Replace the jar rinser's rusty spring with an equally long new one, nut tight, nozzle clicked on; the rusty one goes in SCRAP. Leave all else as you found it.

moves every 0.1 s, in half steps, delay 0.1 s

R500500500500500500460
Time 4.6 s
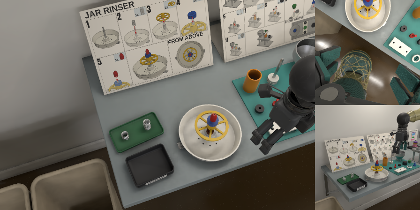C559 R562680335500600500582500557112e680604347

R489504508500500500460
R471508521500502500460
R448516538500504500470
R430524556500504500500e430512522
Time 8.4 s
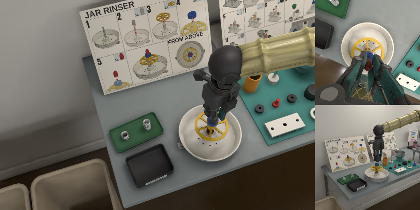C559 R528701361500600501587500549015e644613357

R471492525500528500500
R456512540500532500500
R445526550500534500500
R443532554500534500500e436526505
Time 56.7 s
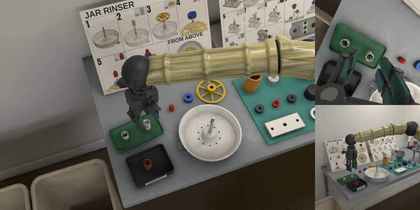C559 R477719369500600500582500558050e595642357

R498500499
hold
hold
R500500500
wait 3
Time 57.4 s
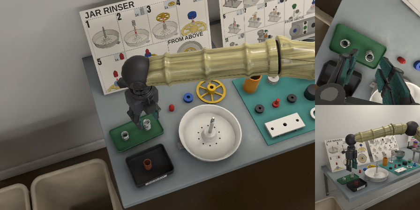C559 R477719369500600500582500557050e595642357

R503524504500500500492
R505548507
R503558506
R502550501e496522512
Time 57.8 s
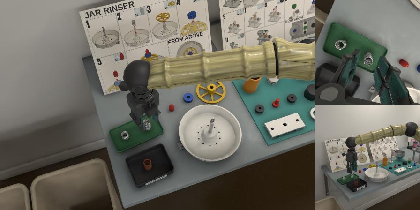C559 R477726370500600500582500557042e595644358

R501532498e497516510
Re498506504
hold
hold
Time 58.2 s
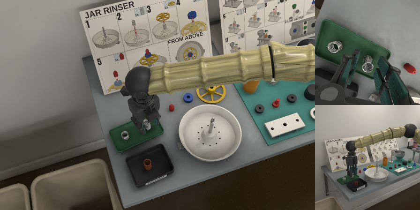C559 R477732370500600500582500558042e594647359

hold
hold
hold
R501498498
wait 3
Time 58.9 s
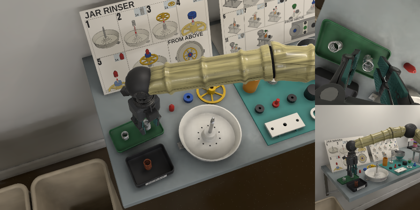C559 R478731370500600500582500557042e594647359

R500500500500500500472
hold
hold
hold
R500498500
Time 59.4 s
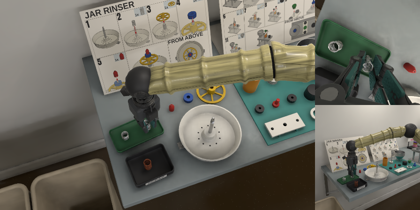C559 R478731370500600500582500557020e594647359

R500486500
R500472500500502500492
R501452498
R503432499501498498500e507476490
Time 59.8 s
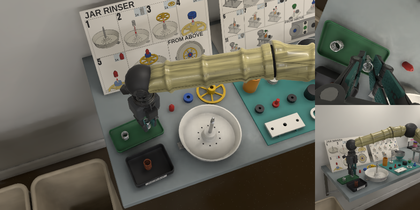C559 R477728370500600500582500557020e595645359

R513414498501494498500e517468493
R526404493500490500500e532456494
R553412489500488500500e558450501
R578428484498486499500
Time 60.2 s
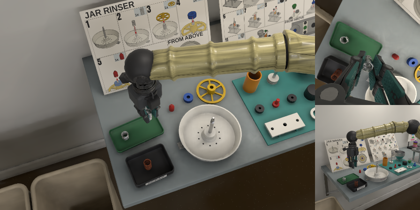C559 R480711370500600501580499560020e599638357

R594450484498486499500
R602466481498488499500e601460519
R606474479499490497500e603468520
R606476479499490497500e602472517
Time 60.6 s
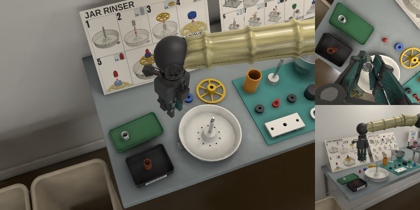C559 R497699367499600501574500567020e620627360

R603476479498488499500e602476513
R599482479498488499500e596484510
R571504485497490496500
R538526493497492496500
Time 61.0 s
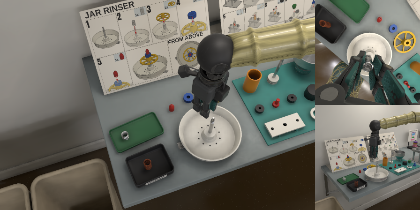C559 R523693362499600501567500574020e643621364

R513526498
hold
hold
hold
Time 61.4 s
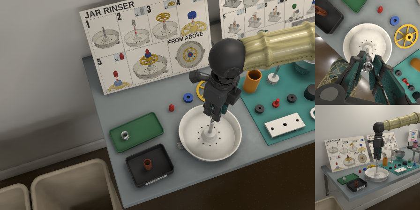C559 R528697361500600500564500576020e647622365

hold
hold
R500518500
R500540500
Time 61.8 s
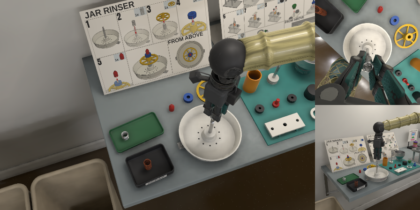C559 R528697361500600500564500576020e647622365

R500554500e495520513
R498558499e493524517
R500560500e493520514
R500562500e493520514
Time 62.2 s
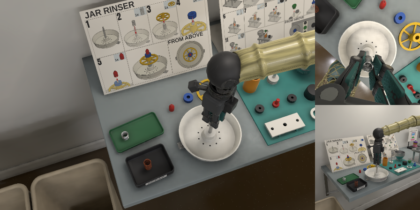C559 R528710361501600500565500576020e645626367

R500558500e491520513
R500552500e492518511
R499538497e494512508
R498522499e498506504
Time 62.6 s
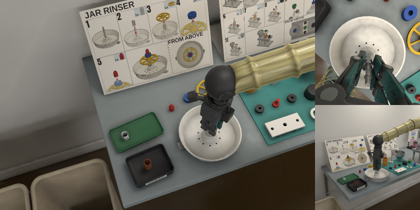C559 R528722361501600500565500576020e643630370

Re499504502
R500506500
R500506500500500500500
hold
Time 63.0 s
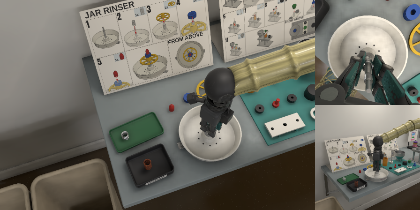C559 R528723361500600500565500576020e643631371

R500500500
hold
hold
hold
R500500500500500500522
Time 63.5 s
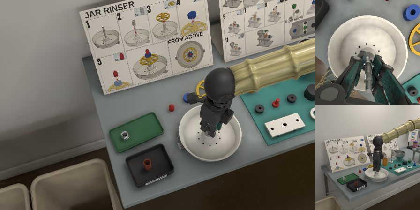C559 R528723361500600500565500576020e643631371

hold
hold
hold
hold
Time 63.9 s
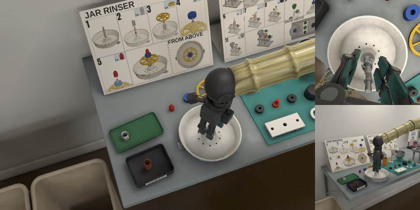C559 R528724361500600500565500576042e643631371

R498490499
R500478500
R501456498
R501436498e514480490
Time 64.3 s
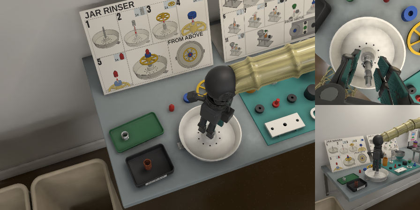C559 R528720361500600500564500576042e643630370

R500422500e515480488
R501420503500500500512e513478484
R502436522500492500500e513490493
R505458550500482500500e514508507
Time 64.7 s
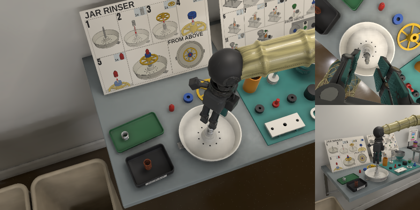C559 R528705362500600500564500576043e646625367

R510490575500478500500e514524521
R514516586501480498500e511534526
R512526590501480498500e508538527
R513526592500480500500e507538526
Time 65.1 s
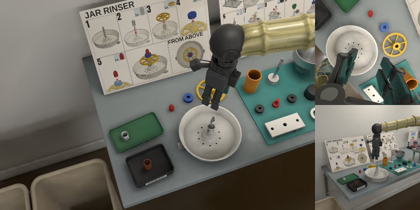C559 R530702379500600500551500586054e649629371

R514526591500482500500e508536524
R513530588502482501500e503538524
R510544575503480499500e501540523
R510560559503478499500e500542522
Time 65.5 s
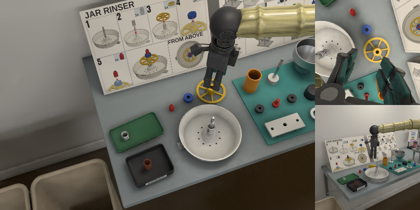C559 R533709399500600500537500593054e651638376

R506558537502482501500e500534518
R502544514502490501500e499522511
R499524502
R498508499500498500500
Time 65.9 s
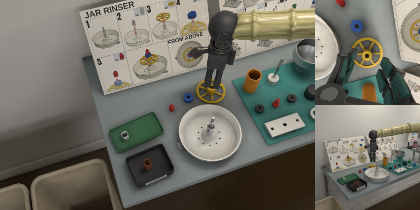C559 R534720406500600500527500596054e650646380

hold
hold
R500516496500500500492
R500534496
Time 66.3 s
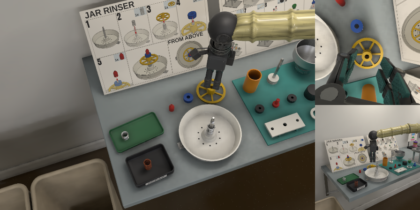C559 R534721406500600500526500597054e650646381

R501548498
R501554498e499522511
R501548498e501524512
R500536500e498516508
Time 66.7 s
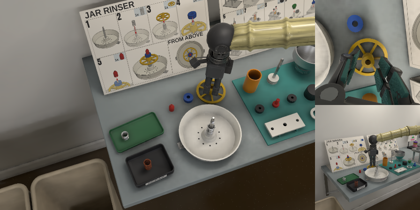C559 R534732405500600500526500597046e650650382

R500520500e498508504
R498506499e500502500
hold
hold
